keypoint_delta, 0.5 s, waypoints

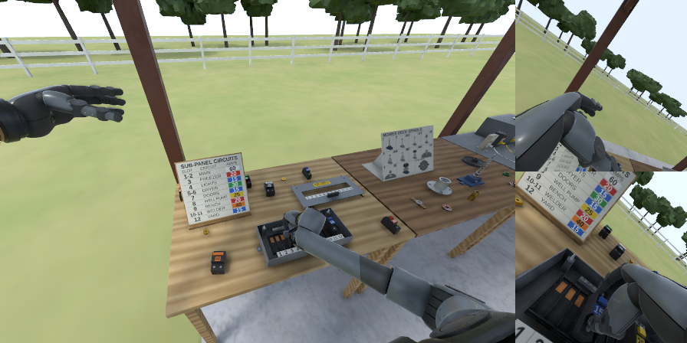R 141 700 484, 3 100 1, -29 0 96, 34, tips 16 18 123, 26 69 124, 6 69 125, -14 43 57. L -292 126 384, 85 27 46, 47 5 -88, 96, tips 17 13 122, 29 -106 124, 6 -107 125, -18 -107 121. Base. Camera 767, 0 61 79, 100 0 0

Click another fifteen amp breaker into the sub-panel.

R499471499498501497496501506t500498500i500501500m500501500r500499500 L500501499 B500500500
